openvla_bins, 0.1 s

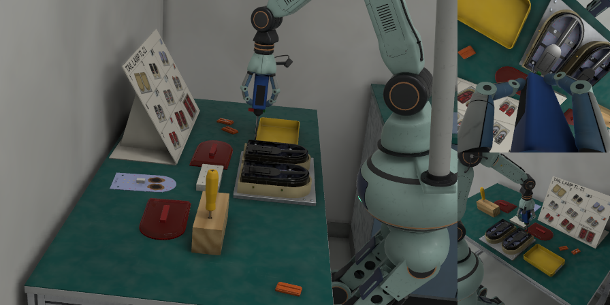R 92 -159 2030, -8 93 37, -10 36 -93, 37, tips 0 -23 143, 28 11 145, -23 13 145. Base. Camera 871, 6 -91 -40

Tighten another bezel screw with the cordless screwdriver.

128 130 129 128 128 127 40 128 128 128 128 128 128 128 128 128 128 128 128
